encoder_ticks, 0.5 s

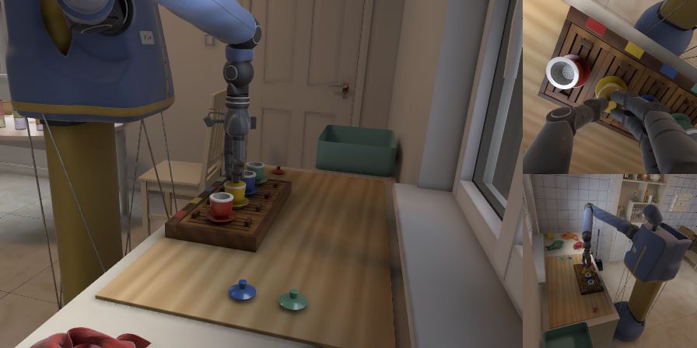R joints 108 59 -122 135 -72 -5 52, 520 -325 144, 0 0 -100, -35 94 0, 2, tips 0 -14 177, 15 10 178, -15 12 179. Torso joints 756. Base. Camera 761 -1348 475, -16 94 -30, 98 18 4
3274,2720,665,3581,1225,1994,2639,2,0,-14,177,15,10,178,-15,12,179,756,0,0,2048

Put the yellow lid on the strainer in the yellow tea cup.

3273,2720,665,3582,1226,1992,2640,18,0,-23,177,15,21,178,-15,21,178,756,0,0,2048
